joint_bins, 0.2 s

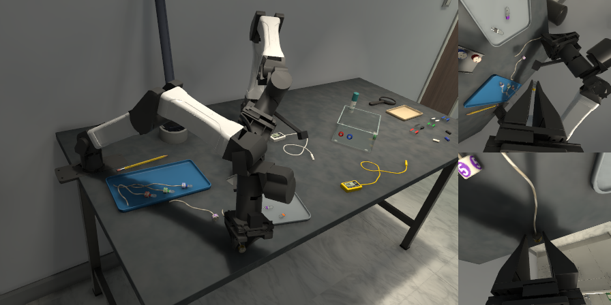R joints 24 55 48 64 104 42, 533 -99 18, 31 -13 -94, 33 94 -2, 30. L joints 32 -9 125 14 63 -91, 390 50 155, 34 -75 -57, 53 -35 77, 8. Camera 941 -508 634, -65 54 -54, 57 81 12

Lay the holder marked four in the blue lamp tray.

128 127 133 123 128 128 101 128 128 128 128 128 128 0
